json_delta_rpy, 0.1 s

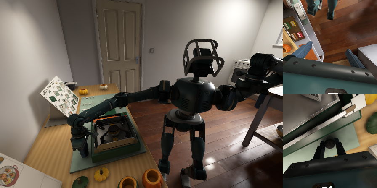R 495 -610 31, -1 4 -100, 96 26 0, 33. L 309 171 327, 0 0 -100, 0 100 0, 110. Base. Camera 932 -230 618, -90 -15 -42, -18 98 2

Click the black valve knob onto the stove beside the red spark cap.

{"right": {"position": {"x": -4.8, "y": -3.0, "z": 10.7}, "rotation": {"roll": 0.0, "pitch": 0.0, "yaw": -0.5}, "grip": 0.00}}
